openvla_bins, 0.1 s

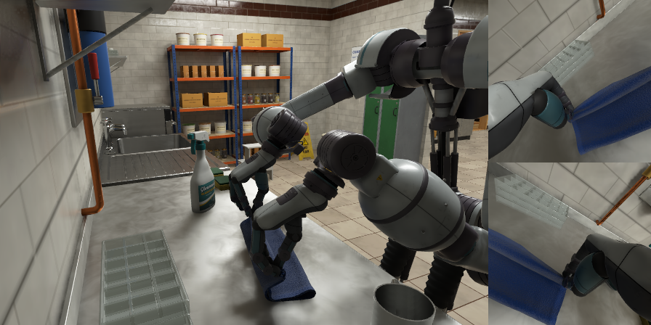R 11 131 868, 1 97 25, -99 5 -16, 0, tips 22 40 153, 30 59 154, 7 56 152. L 64 199 610, 1 97 26, 99 -5 16, 0, tips 21 -56 149, 26 -68 154, 5 -65 153. Camera 425, -2 -97 -26

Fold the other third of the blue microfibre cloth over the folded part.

133 133 130 128 128 128 0 128 128 128 128 128 128 128 128 128 133 133 130 128 128 128 0 128 128 128 128 128 128 128 128 128
